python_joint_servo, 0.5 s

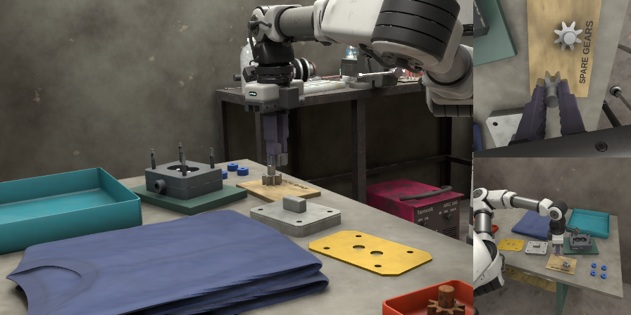R joints -63 107 74 134 67 89 -22, 563 -48 94, 1 -1 -100, -77 -64 0, 15. Torso joints 583. Base. Camera 696 1056 328, -5 -97 -22, -100 6 -6
arm.servo_j([-1.101, 1.876, 1.293, 2.334, 1.168, 1.545, -0.392])
arm.gripper.move(0.015)
torso.move(0.583)
base.move(0.000, 0.000, 0.000)

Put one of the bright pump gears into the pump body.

arm.servo_j([-0.932, 1.925, 1.300, 2.003, 1.138, 1.644, -0.198])
arm.gripper.move(0.000)
